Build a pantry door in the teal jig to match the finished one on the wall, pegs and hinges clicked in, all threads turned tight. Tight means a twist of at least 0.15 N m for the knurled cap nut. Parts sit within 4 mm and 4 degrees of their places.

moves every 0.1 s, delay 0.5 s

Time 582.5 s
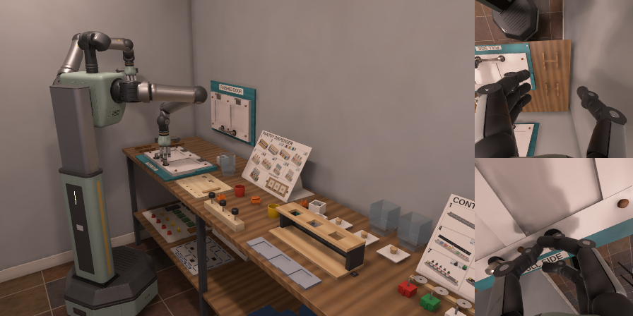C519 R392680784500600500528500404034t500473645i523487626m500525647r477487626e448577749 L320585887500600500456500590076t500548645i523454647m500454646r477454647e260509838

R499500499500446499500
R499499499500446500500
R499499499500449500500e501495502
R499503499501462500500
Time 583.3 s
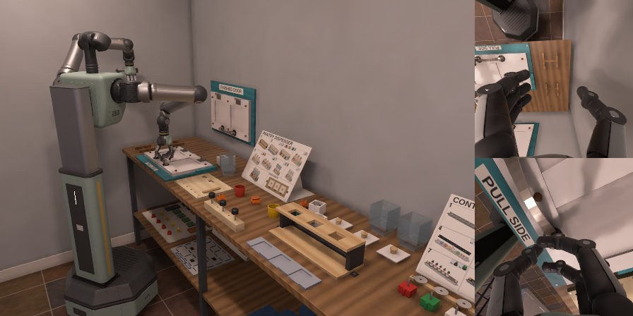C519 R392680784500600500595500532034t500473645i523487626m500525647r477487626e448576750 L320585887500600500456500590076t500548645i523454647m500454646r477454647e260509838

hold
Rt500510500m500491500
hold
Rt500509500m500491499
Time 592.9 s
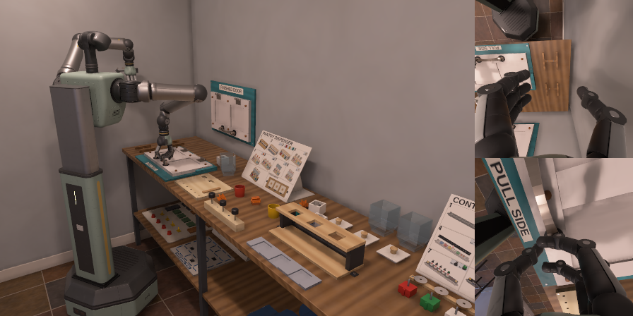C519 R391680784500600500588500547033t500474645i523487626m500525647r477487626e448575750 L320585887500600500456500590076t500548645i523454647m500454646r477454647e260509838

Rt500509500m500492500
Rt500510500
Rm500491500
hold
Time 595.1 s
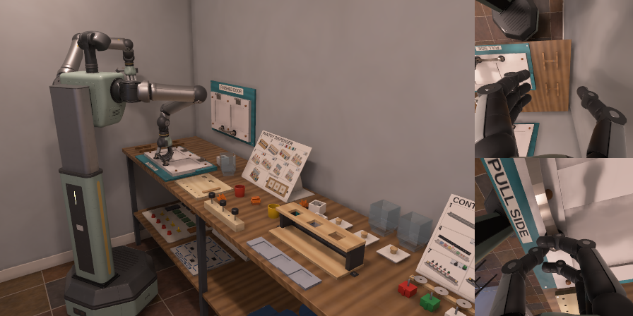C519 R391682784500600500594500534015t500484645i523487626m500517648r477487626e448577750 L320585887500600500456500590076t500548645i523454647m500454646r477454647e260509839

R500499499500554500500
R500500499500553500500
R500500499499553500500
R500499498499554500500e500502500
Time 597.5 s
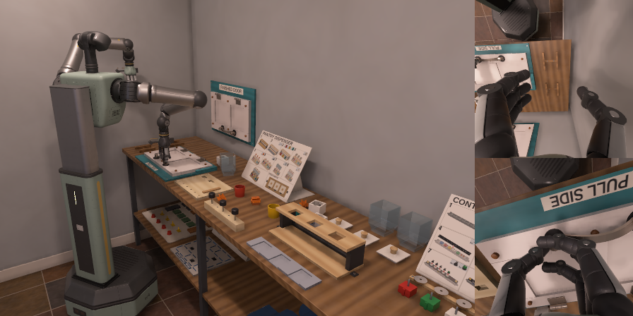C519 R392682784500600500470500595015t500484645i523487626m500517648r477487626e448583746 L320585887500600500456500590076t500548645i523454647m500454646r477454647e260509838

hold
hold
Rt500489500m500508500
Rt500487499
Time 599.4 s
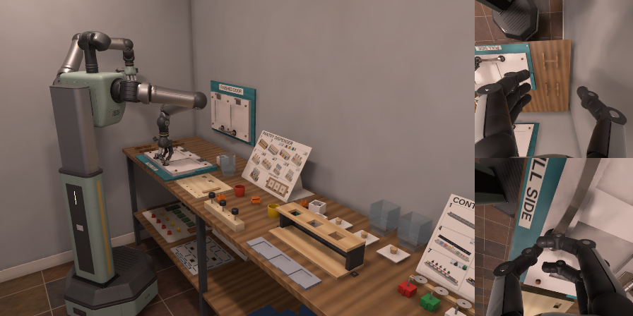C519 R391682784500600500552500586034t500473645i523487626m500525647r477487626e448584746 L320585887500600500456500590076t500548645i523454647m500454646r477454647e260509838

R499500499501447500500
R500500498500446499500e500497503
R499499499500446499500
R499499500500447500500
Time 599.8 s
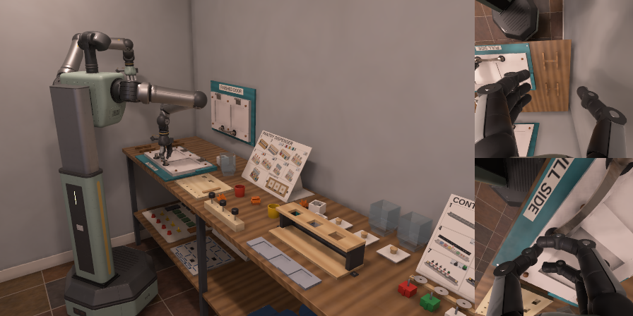C519 R391679784500600500517500598034t500473645i523487626m500525647r477487626e448583746 L320585887500600500456500590076t500548645i523454647m500454646r477454647e260509838

R499499500500446500500
R499499500501446500500e499496503
R499499499501447500500
R499499499500447499500
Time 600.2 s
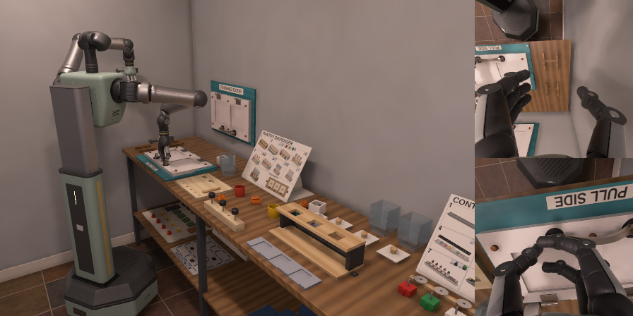C519 R392679784500600500434500575034t500473645i523487626m500525647r477487626e448582747 L320585887500600500456500590076t500548645i523454647m500454646r477454647e260509838

R499499499500446499500
R499500499500446500500e500497502
R500500499500447500500
R500499500501447500500
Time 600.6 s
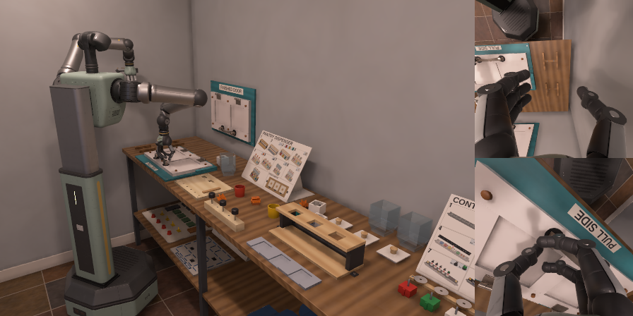C519 R391679784500600501400500505034t500473645i523487626m500525647r477487626e448581747 L320585887500600500456500590076t500548645i523454647m500454646r477454647e260509838

R499499500501447500500e499496503
R499499499501446499500
R499499499500446499500
R499499499500447500500
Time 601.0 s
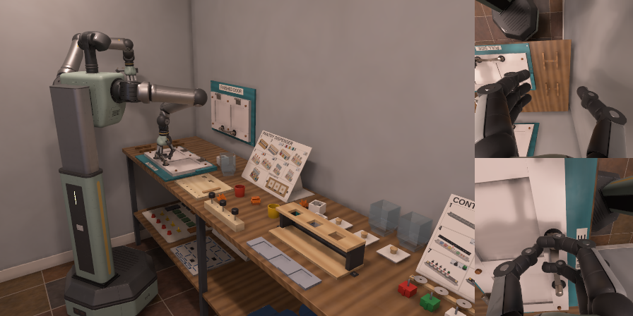C519 R391679784500600500421500438034t500473645i523487626m500525647r477487626e448580747 L320585887500600500456500590076t500548645i523454647m500454646r477454647e260509838

R499499500500446500500e500498502
R499500499501447500500
R499500499501447500500e499495503
R499499499500446499500
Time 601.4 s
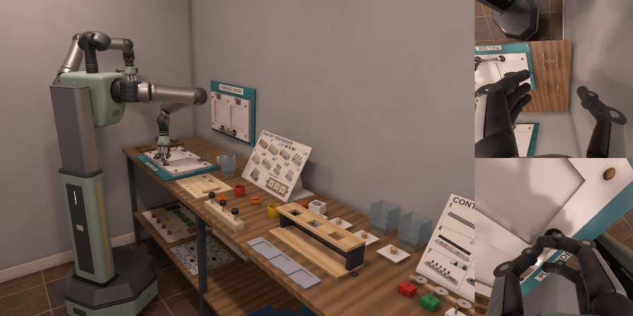C519 R392679784500600501489501401034t500473645i523487626m500525647r477487626e448579748 L320585887500600500456500590076t500548645i523454647m500454646r477454647e260509838

R499498500500446499500
R499499499500447500500
R499499499501446500500
R499499499501446500500e500496501
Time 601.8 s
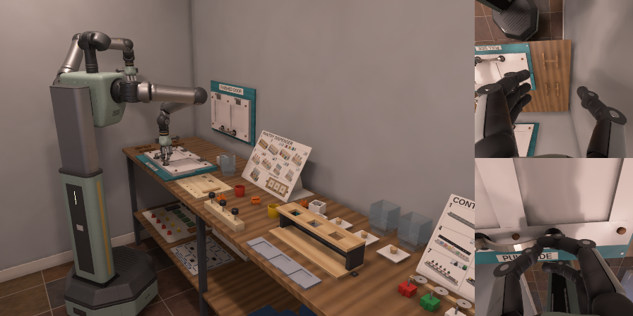C519 R392680784500600500564500423034t500473645i523487626m500525647r477487626e448578748 L320585887500600500456500590076t500548645i523454647m500454646r477454647e260509838

R499500499500449500500
R499504500500461500500
R499507499500476500500
R499505499500488500500
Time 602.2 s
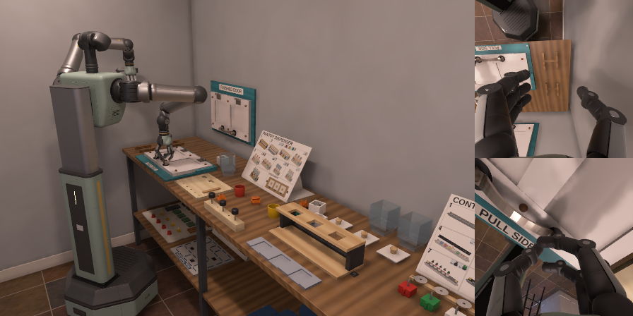C519 R392679784500600500600500493034t500473645i523487626m500525647r477487626e448577749 L320585887500600500456500590076t500548645i523454647m500454646r477454647e260509838

hold
hold
hold
Rt500510500m500491500
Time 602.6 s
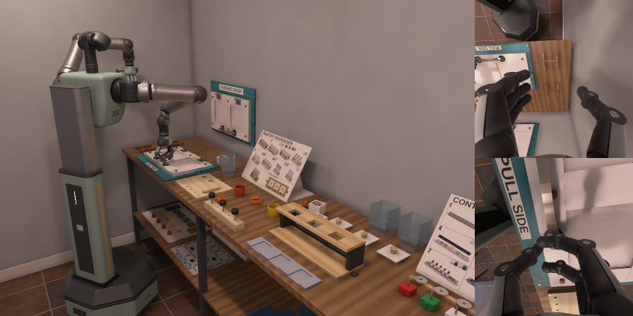C519 R391681784500600500584500555034t500473645i523487626m500525647r477487626e448576750 L320585887500600500456500590076t500548645i523454647m500454646r477454647e260509838

hold
Rt500509500m500491500
hold
Rt500503500m500495499
Rt500505499m500493498
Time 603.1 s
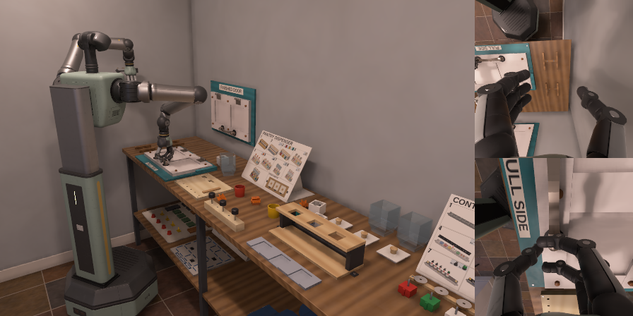C519 R391682784500600500580500560031t500475645i523487626m500523647r477487626e448577750 L320585887500600500456500590076t500548645i523454647m500454646r477454647e260509838

Rt500507499m500491498
Rt500508498m500490497
Rt500509497m500488496
Rt500510496m500487495
Rt500510496m500486494
hold
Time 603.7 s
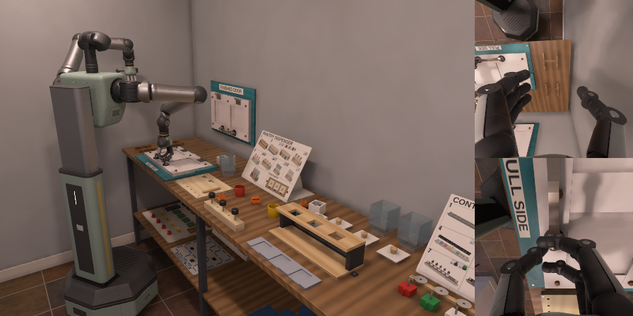C519 R391682784500600500580500560015t500483645i523487626m500516647r477487626e448577750 L320585887500600500456500590076t500548645i523454647m500454646r477454647e260509838

R499500500500502500500
R499500500500510500500
R499500500500520500500
R500500500500535500500t500500499m500497499e500500500
R500500500500547499500t500501499m500496499
R499499500500551499500m500494499
R499499499500553500500t500505498m500493498
R499500499500553501500t500507498m500492498
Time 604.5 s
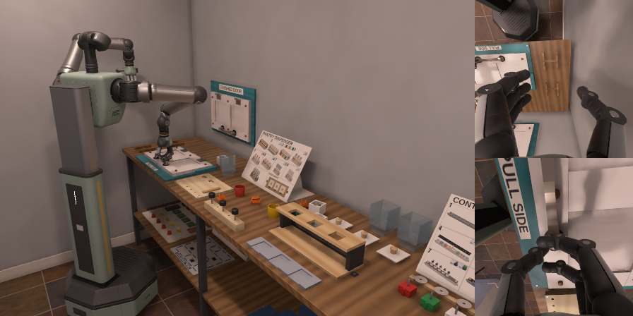C519 R391682784500600500586500552015t500483645i523487626m500516647r477487626e448577750 L320585887500600500456500590076t500548645i523454647m500454646r477454647e260509838

R499500499500553500500t500509497m500491496e500502500
R499499499499553500500
R499499499499553500500
R500500499500553500500e499502500
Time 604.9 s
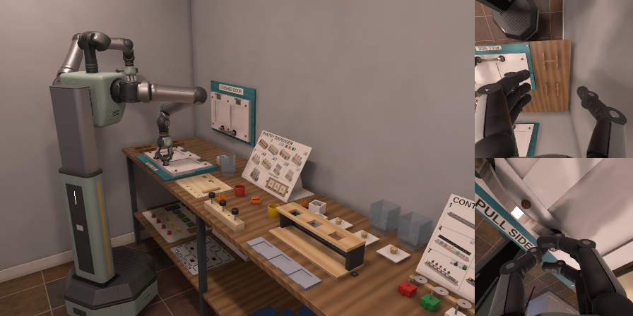C519 R391682784500600500599500486017t500481645i523487626m500516647r477487626e448578750 L320585887500600500456500590076t500548645i523454647m500454646r477454647e260509838

R500500499500552500500
R500499499500553500500t500502500m500498500
R500499499499553500500t500503500m500497500
R500500499499553500500t500505499m500495499e500501501
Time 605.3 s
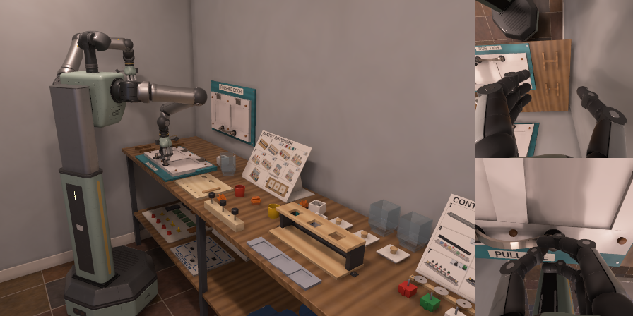C519 R391682784500600500559500419016t500482645i523487626m500516647r477487626e448579749 L320585887500600500456500590076t500548645i523454647m500454646r477454647e260509839

R500500499500552500500t500506499m500493498
R499500499500553500500t500508498m500491497
R499500499500553500500t500508498m500489496
R499500499500553500500e500501501
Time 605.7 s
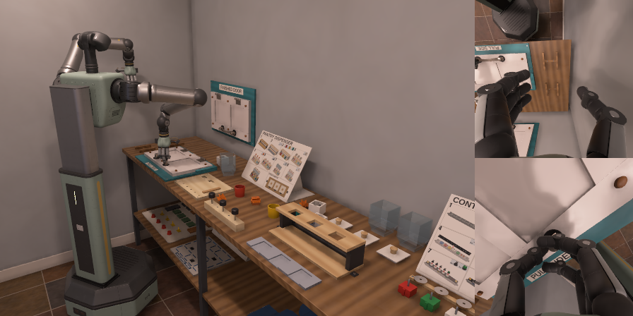C519 R391682784500600500474500403017t500482645i523487626m500517647r477487626e448581748 L320585887500600500456500590076t500548645i523454647m500454646r477454647e260509838

R499499500500552500500
R499499500500553501500
R499500500500554501500t500500499m500496498
R499500500499553500500t500500498m500494497
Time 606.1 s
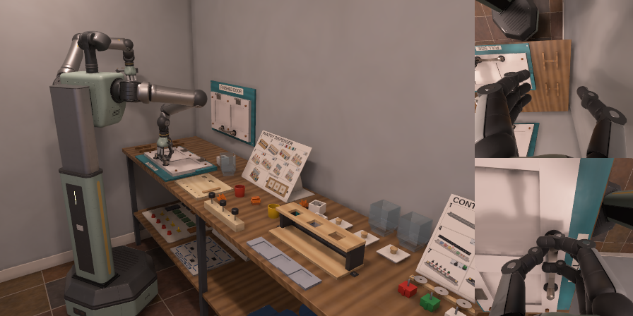C519 R392682784500600500418500442016t500483646i523487626m500517648r477487626e448582747 L320585887500600500456500590076t500548645i523454647m500454646r477454647e260509839

R499500500499553500500t500500497m500491496e500501502
R499500500500553500500t500501497m500489496
R500499499500553500500t500503498m500488496
R500499498500553500500t500505499m500488496
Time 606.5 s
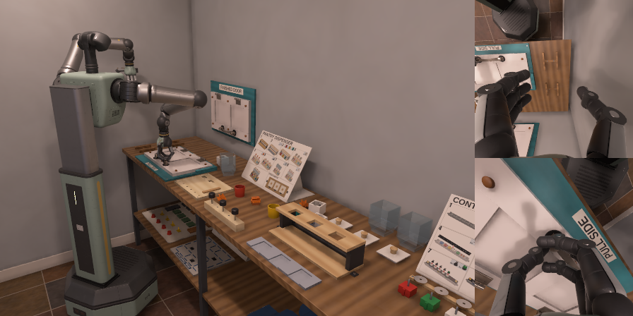C519 R392682784500600501402500517016t500484646i523487626m500517648r477487626e448583746 L320585887500600500456500590076t500548645i523454647m500454646r477454647e260509838

R500499498500553500500e500500500
R500499499500553500500
R499500499500550500500
R499500499500540500500
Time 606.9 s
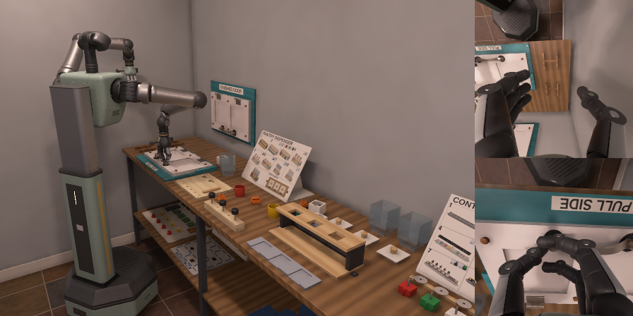C519 R391682784500600500452500588016t500482644i523487626m500515646r477487626e448584746 L320585887500600500456500590076t500548645i523454647m500454646r477454647e260509838

R499500498500528500500t500503501m500501501
R499500498500515500500t500505501
Rt500506501m500502502
Rt500507501m500500501
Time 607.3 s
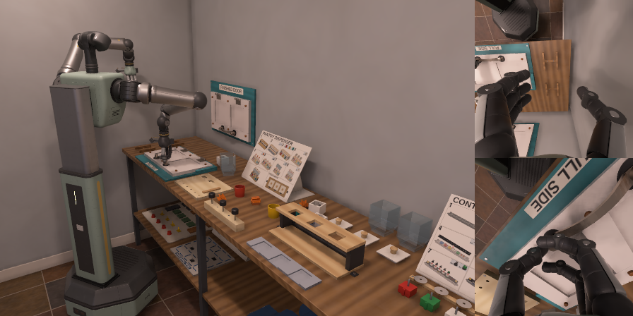C519 R392682784500600501527499596014t500482644i523487626m500514646r477487626e448585745 L320585887500600500456500590076t500548645i523454647m500454646r477454647e260509838

R499501500t500507500m500497500
R499501501500500500500t500494500m500505500
Rt500489498m500508500
Rt500492497m500507499
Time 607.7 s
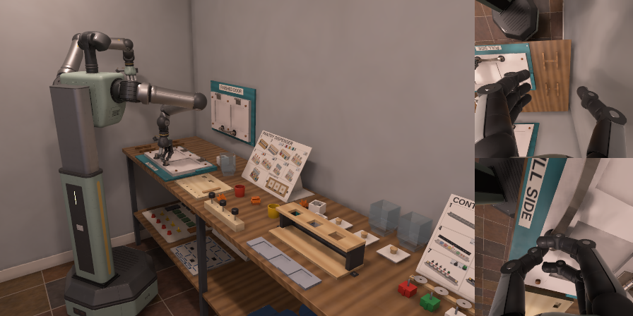C519 R392681784500600500552499586016t500484646i523487626m500517647r477487626e448586745 L320585887500600500456500590076t500548645i523454647m500454646r477454647e260509838

Rt500492496
R499499499t500492499m500501499
Rt500495500m500499499
Rt500498501
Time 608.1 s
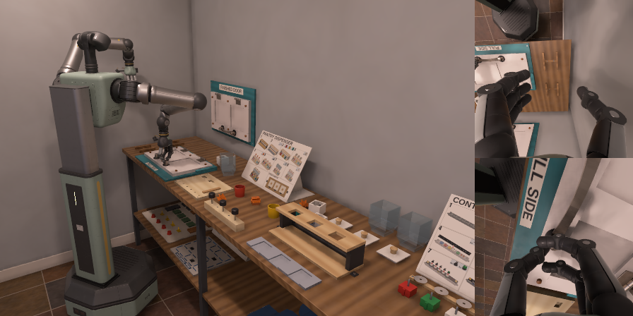C519 R391681784500600500552500585022t500481646i523487626m500521648r477487626e448586745 L320585887500600500456500590076t500548645i523454647m500454646r477454647e261509838

Rt500501501
hold
hold
hold
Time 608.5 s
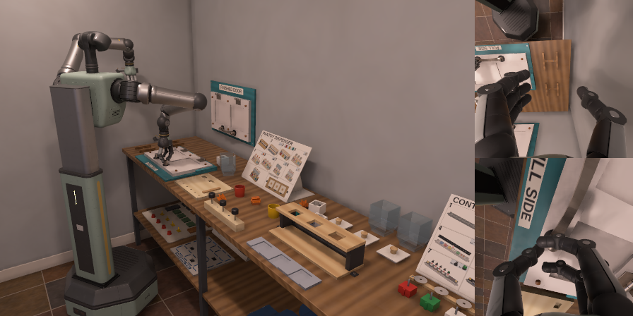C519 R392682784500600500552500586034t500473644i523487626m500525647r477487626e448586745 L320585887500600500456500590076t500548645i523454647m500454646r477454647e260509838

hold
R499495499500492500500e501494502
R499491499500482500500e501487505
R499493500500467500500e501487506
R499497500500454500500e500492505
R499499500500448500500
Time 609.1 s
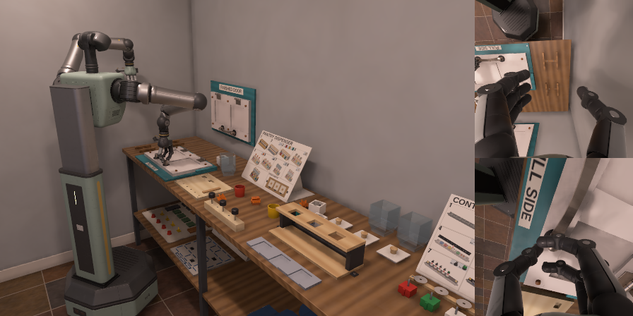C519 R392682784500600500552500586033t500474645i523487626m500524647r477487626e448586745 L320585887500600500456500590076t500548645i523454647m500454646r477454647e260509838

R499499499500446500500
R500499499501447500500e499497501
R500500499501447500500
R499500499501447499500
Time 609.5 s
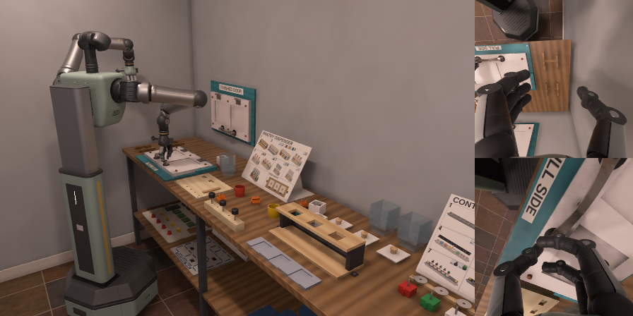C519 R391679784500600500526500597033t500474645i523487626m500524647r477487626e448582746 L320585887500600500456500590076t500548645i523454647m500454646r477454647e260509838

R498499499500446499500e500497505
R499499500500447500500
R499499500500446500500
R499500499500446499500e501498503
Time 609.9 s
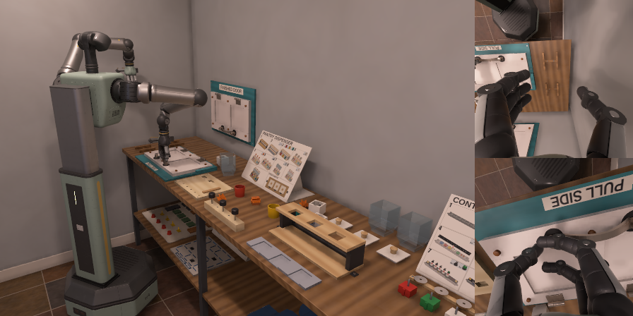C519 R391679784500600500450500587033t500474645i523487626m500524647r477487626e448580747 L320585887500600500456500590076t500548645i523454647m500454646r477454647e260509838

R499499499501447500500
R499499499501447500500e500496501
R499499499500447499500
R499499500500446499500
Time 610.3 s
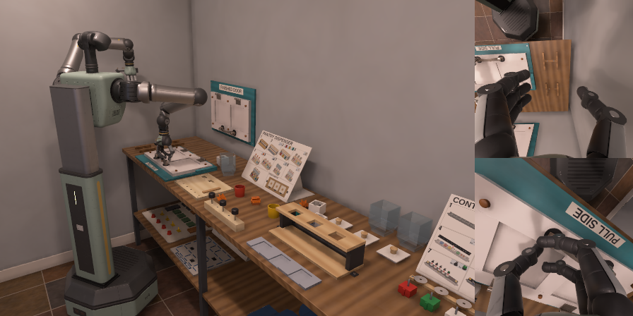C519 R391679784500600500403500524033t500474645i523487626m500524647r477487626e448579748 L320585887500600500456500590076t500548645i523454647m500454646r477454647e260509839

R499499500500446500500e501496502
R499499499500446500500
R499499499501447500500
R499500499501446500500e499496502
